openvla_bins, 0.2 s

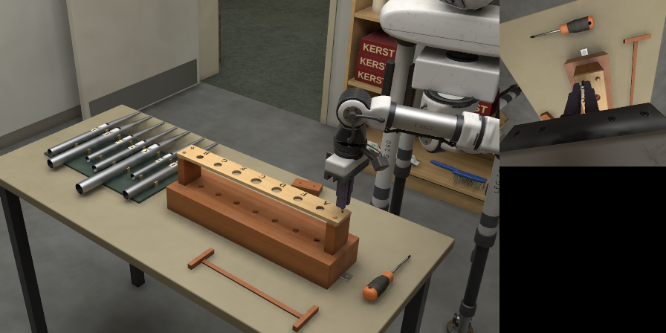R 205 74 1338, -2 86 51, -61 39 -69, 8. Base. Camera 933, 1 -86 -51

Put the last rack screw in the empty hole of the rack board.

129 131 129 128 128 128 0 128 128 128
